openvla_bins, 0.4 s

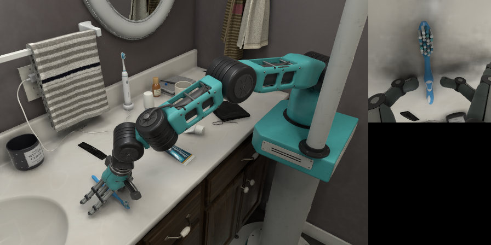R -206 205 840, -32 70 64, -67 31 -68, 28, tips 0 -22 108, 19 83 111, 0 20 109, -19 83 111. Camera 635, 0 -84 -54

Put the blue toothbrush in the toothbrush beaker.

128 130 129 128 128 128 66 128 128 128 128 128 128 128 128 128 128 128 128
